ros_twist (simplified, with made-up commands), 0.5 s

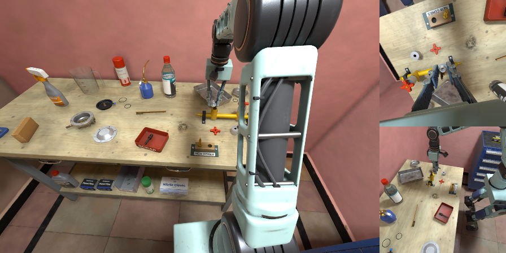R 548 -33 158, 0 0 -100, 17 99 0, 25. Camera -1 128 589, 68 -6 -73, -9 -100 0

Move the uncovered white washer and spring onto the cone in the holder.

twist: {linear: {x: -0.201, y: 0.107, z: -0.042}, angular: {x: 0.00, y: 0.00, z: 0.00}}
gripper: {position: 0.022}
